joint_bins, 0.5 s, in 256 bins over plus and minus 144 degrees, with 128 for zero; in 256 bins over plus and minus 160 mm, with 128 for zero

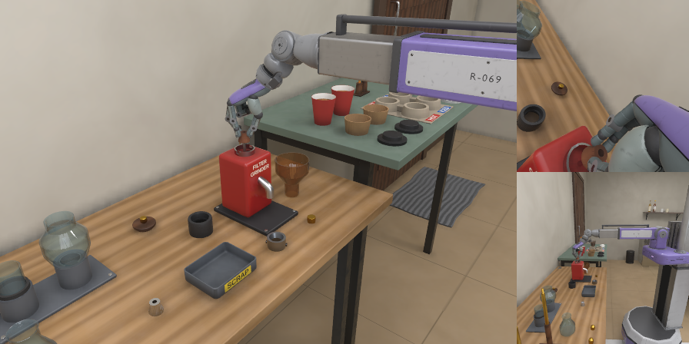R joints 13 89 144 20 -57 -35, 762 -101 228, 0 0 -100, 97 26 0, 12, tips 15 34 121, 24 60 122, 6 63 122, -8 28 66, -17 30 58. Torso joints 705. Base. Camera 241 734 620, 45 -77 -46, -87 -49 -3

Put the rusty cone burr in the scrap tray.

124 130 107 129 125 125 0 128 132 127 127 125 128 127 124 127 127 129 127 128 129 127 128 128 128 128
